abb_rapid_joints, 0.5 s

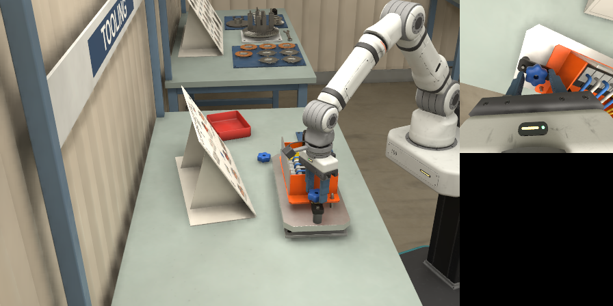R joints -20 37 87 0 56 -165, 624 205 121, 0 0 -100, 9 -100 0, 51. Torso joints 506. Camera 1286 1265 905, -32 -82 -47, -92 38 -3
MoveAbsJ [-19.9,37.4,86.7,0.0,56.0,-165.0], vmax, fine, tool0;
g_MoveTo 50.5;
Set_torso [505.9];

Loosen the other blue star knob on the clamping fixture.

MoveAbsJ [-20.1,37.2,87.0,-0.3,55.8,-127.7], vmax, fine, tool0;
